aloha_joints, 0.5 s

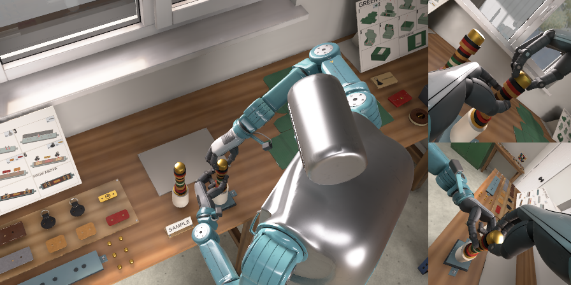R joints 63 54 -87 131 42 -54 36, 352 -114 231, 0 0 -100, 65 76 0, 23, tips 15 27 124, 24 67 125, 6 65 125. L joints 2 5 -36 80 117 -28 -28, 351 -109 171, -13 -99 -4, -99 13 0, 11, tips 15 -29 124, 15 -66 125, 6 -45 63. Torso joints 420. Base. Camera -52 675 1558, 29 -51 -81, -84 -54 4
[0.037, 0.087, -0.629, 1.396, 2.044, -0.483, -0.494, 0.12, 0.015, -0.029, 0.124, 0.015, -0.066, 0.125, 0.006, -0.045, 0.063, 1.105, 0.944, -1.527, 2.294, 0.727, -0.940, 0.629, 0.24, 0.015, 0.027, 0.124, 0.024, 0.067, 0.125, 0.006, 0.065, 0.125, 0.420, 0.000, 0.000, 0.000]

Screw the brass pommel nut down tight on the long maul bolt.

[0.037, 0.086, -0.629, 1.395, 2.044, -0.483, -0.495, 0.00, 0.016, -0.045, 0.119, 0.018, -0.050, 0.120, 0.006, -0.044, 0.063, 1.082, 0.935, -1.510, 2.308, 0.675, -0.984, 0.708, 0.09, 0.016, 0.035, 0.122, 0.023, 0.062, 0.124, 0.006, 0.062, 0.124, 0.420, 0.000, 0.000, 0.000]
